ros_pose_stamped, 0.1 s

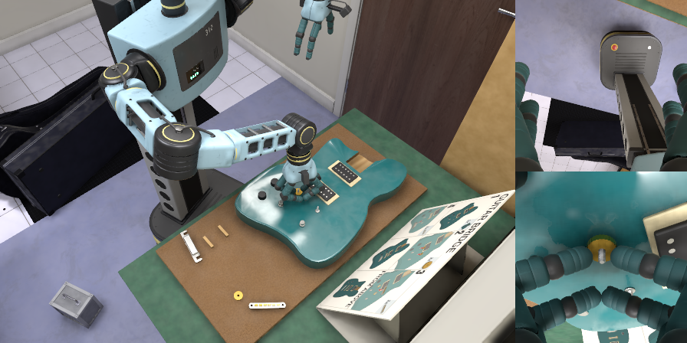R 508 -126 66, 19 -17 -97, 67 74 0, 11, tips 19 -13 109, 19 14 110, -19 8 109, -19 -8 109. L 350 217 300, 0 0 -100, 0 -100 0, 112, tips 19 66 131, 19 -66 131, -19 -66 131, -19 66 131. Base. Camera 765 -709 1016, -34 50 -80, 85 53 -3
right_pose: {position: {x: 0.5075, y: -0.1263, z: 0.0662}, orientation: {x: 0.354, y: 0.927, z: -0.046, w: 0.118}}
right_gripper: {position: 0.0114}
right_thumb: {thumb_x: 0.0186, thumb_y: -0.0133, thumb_z: 0.1094}
right_index: {index_x: 0.0186, index_y: 0.0143, index_z: 0.1099}
right_middle: {middle_x: -0.0186, middle_y: 0.0079, middle_z: 0.1092}
right_ring: {ring_x: -0.0186, ring_y: -0.0079, ring_z: 0.1093}
left_pose: {position: {x: 0.3496, y: 0.2167, z: 0.3000}, orientation: {x: 1.000, y: 0.001, z: -0.001, w: 0.001}}
left_gripper: {position: 0.1117}
left_thumb: {thumb_x: 0.0186, thumb_y: 0.0661, thumb_z: 0.1310}
left_index: {index_x: 0.0186, index_y: -0.0661, index_z: 0.1310}
left_middle: {middle_x: -0.0186, middle_y: -0.0661, middle_z: 0.1310}
left_ring: {ring_x: -0.0186, ring_y: 0.0661, ring_z: 0.1310}
base: {forward: 0.0000, left: 0.0000, turn_left: 0.000}

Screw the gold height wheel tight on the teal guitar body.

right_pose: {position: {x: 0.4991, y: -0.1322, z: 0.0657}, orientation: {x: 0.592, y: 0.796, z: -0.077, w: 0.101}}
right_gripper: {position: 0.0083}
right_thumb: {thumb_x: 0.0186, thumb_y: -0.0113, thumb_z: 0.1074}
right_index: {index_x: 0.0186, index_y: 0.0103, index_z: 0.1069}
right_middle: {middle_x: -0.0186, middle_y: 0.0059, middle_z: 0.1072}
right_ring: {ring_x: -0.0186, ring_y: -0.0059, ring_z: 0.1073}
left_pose: {position: {x: 0.3501, y: 0.2173, z: 0.2998}, orientation: {x: 1.000, y: 0.001, z: -0.001, w: 0.001}}
base: {forward: 0.0000, left: 0.0001, turn_left: 0.000}
